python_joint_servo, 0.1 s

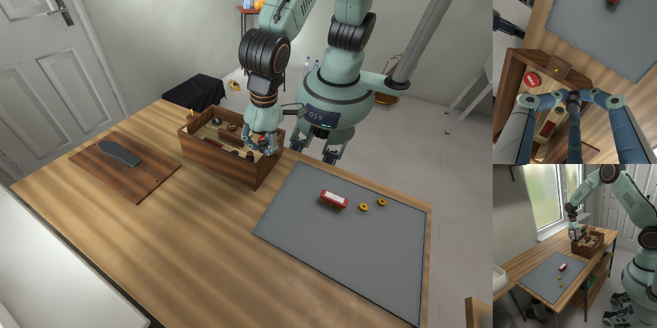R joints 6 28 96 0 54 -6, 478 -52 157, -11 0 -99, 99 0 -11, 21, tips 0 -20 146, 15 8 146, -17 9 146. Torso joints 268. Base. Camera 888 145 561, -59 -36 -72, -53 85 1
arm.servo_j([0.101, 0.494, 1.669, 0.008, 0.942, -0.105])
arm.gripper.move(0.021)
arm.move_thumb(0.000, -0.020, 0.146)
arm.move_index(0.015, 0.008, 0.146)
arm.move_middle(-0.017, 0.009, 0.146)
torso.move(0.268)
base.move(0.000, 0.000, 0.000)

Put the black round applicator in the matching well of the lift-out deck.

arm.servo_j([0.195, 0.499, 1.635, 0.004, 0.973, -0.195])
arm.gripper.move(0.006)
arm.move_thumb(0.000, -0.013, 0.143)
arm.move_index(0.007, 0.003, 0.142)
arm.move_middle(-0.008, 0.004, 0.143)
